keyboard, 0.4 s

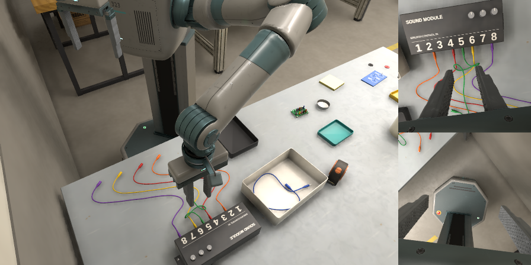R -306 461 751, 0 100 0, -95 0 32, 128. L -7 659 370, -1 100 -1, -86 -1 -51, 40. Camera 793, -1 74 67, 100 1 0

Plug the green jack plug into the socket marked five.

L> a3 r14 w5
